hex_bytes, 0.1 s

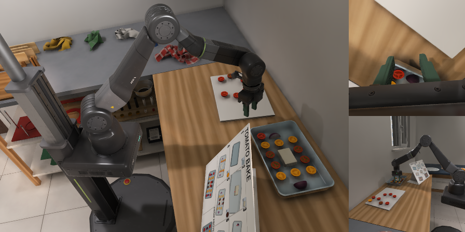R 219 839 827, 3 100 -3, 73 0 68, 44. Base. Camera 938, -9 71 70, 99 13 0

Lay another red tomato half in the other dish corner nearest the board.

9048637E98067E37E79A0800800800
